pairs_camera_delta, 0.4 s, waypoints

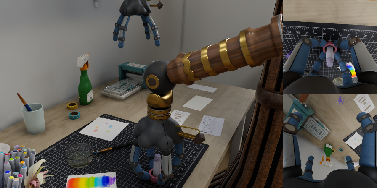R -26 -240 1147, 0 92 38, -52 32 -79, 195, tips 0 -110 179, 109 0 179, 0 109 179, -109 0 179. L 44 221 729, -1 92 38, 29 37 -88, 38, tips 0 29 178, 30 0 178, 0 -29 178, -30 0 177. Camera 1251, 1 -93 -38

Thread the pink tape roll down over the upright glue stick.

R: position x=+0 y=+0 z=+0 rotation rx=+0.0 ry=+0.0 rz=+0.1 | L: position x=+0 y=+0 z=+0 rotation rx=+0.0 ry=-0.2 rz=+0.1 grip=+1 thumb thumb_x=+0 thumb_y=+1 thumb_z=+0 index index_x=+1 index_y=+0 index_z=+0 middle middle_x=+0 middle_y=-1 middle_z=+0 ring ring_x=-1 ring_y=+0 ring_z=+0
